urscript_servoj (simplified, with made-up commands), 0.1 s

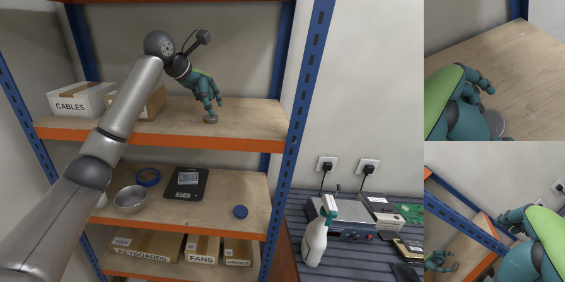R joints 91 63 -40 134 75 -66 133, 423 -116 571, 31 93 -18, 94 -33 -10, 96, tips 15 -12 123, 21 106 124, 4 106 125, -13 107 122, -28 104 102. L joints 76 40 -26 81 62 -95 40, 652 293 423, 7 -45 -89, -99 -15 0, 44, tips 15 -6 125, 15 -88 126, 6 -43 74, -10 -41 66, -21 -39 59. Camera 131 41 630, 78 39 -49, 45 -89 0
right: servoj([1.5798, 1.0965, -0.6942, 2.3459, 1.3048, -1.1489, 2.3225])
right: rq_move(0)
right: set_thumb([0.015, -0.012, 0.123])
right: set_index([0.021, 0.106, 0.124])
right: set_middle([0.004, 0.106, 0.125])
right: set_ring([-0.013, 0.107, 0.122])
right: set_little([-0.028, 0.104, 0.102])
left: servoj([1.3263, 0.6930, -0.4554, 1.4094, 1.0862, -1.6553, 0.6901])
left: rq_move(138)
left: set_thumb([0.015, -0.006, 0.125])
left: set_index([0.015, -0.088, 0.126])
left: set_middle([0.006, -0.043, 0.074])
left: set_ring([-0.010, -0.041, 0.066])
left: set_little([-0.021, -0.039, 0.059])

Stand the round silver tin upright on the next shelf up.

left: servoj([1.3147, 0.7464, -0.4199, 1.4148, 1.1228, -1.6762, 0.6517])
left: rq_move(130)
left: set_thumb([0.015, -0.004, 0.124])
left: set_index([0.015, -0.089, 0.125])
